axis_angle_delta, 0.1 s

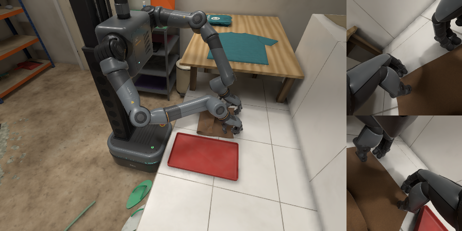R 639 -142 16, 1 0 -100, 95 33 1, 32, tips 16 22 123, 26 71 125, 6 70 125, -13 41 66. L 636 14 17, 0 9 -100, -98 -19 -2, 33, tips 16 -22 123, 26 -72 124, 6 -72 124, -13 -41 66. Base. Camera 539 -857 770, -21 69 -69, 96 27 -2

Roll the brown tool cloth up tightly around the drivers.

right position: -0.6 -0.3 -0.4; rotation: 0.13 0.92 -0.37 0.1; gripper: 2.4; thumb: 0.1 0.3 0.0; index: 0.0 -0.5 0.0; middle: 0.0 -0.6 0.0; ring: 0.0 0.0 0.0
left position: -0.6 -0.1 -0.4; rotation: 0.89 -0.26 -0.38 0.2; gripper: 2.7; thumb: 0.0 -0.3 0.0; index: 0.0 0.3 0.0; middle: 0.0 0.4 0.0; ring: 0.0 0.0 0.0
base: 0.0 0.0 0.0
